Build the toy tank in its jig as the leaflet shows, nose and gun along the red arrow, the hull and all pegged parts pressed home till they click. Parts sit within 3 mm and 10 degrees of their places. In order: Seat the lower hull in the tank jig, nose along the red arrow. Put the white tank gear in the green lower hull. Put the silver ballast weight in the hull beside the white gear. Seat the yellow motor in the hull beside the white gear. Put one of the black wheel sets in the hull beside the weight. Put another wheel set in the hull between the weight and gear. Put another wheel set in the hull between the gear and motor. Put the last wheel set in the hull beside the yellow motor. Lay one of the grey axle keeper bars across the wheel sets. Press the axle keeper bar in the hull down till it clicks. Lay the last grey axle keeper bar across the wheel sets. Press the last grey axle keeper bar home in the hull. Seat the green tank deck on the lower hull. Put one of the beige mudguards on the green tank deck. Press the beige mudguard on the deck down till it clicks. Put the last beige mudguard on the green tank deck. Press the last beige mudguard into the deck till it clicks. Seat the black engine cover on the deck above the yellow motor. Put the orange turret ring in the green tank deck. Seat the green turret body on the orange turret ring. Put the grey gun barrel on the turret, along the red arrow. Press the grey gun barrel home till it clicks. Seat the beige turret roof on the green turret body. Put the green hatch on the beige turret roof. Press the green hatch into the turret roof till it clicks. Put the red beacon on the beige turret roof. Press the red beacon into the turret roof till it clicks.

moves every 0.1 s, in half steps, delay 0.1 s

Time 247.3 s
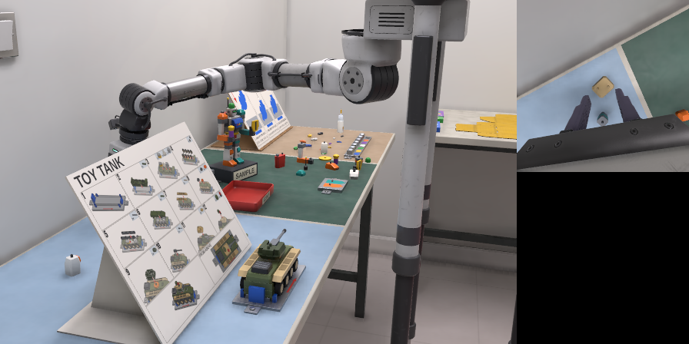C516 R419617603483598511553500585046e498550656

R500500500500502500500
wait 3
R498510502
R496524503
R495542505500502500500
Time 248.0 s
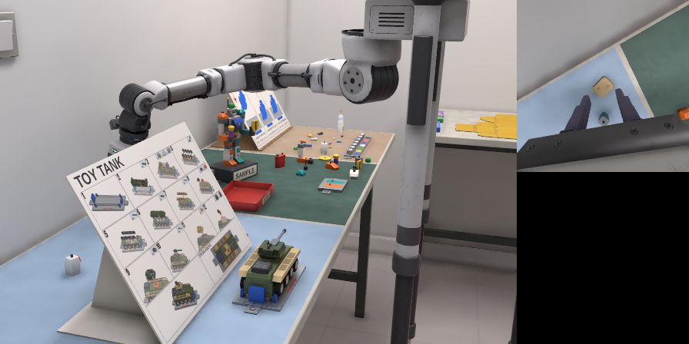C516 R419617603483598511555500584046e497550655

R493552505
R493546505
R494532503
R498516500
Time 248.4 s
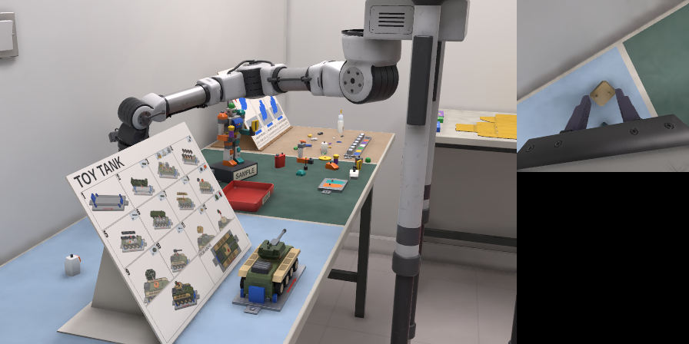C516 R418626604483598512556500583046e497555654

R500506500
hold
R500500500500500500480
hold
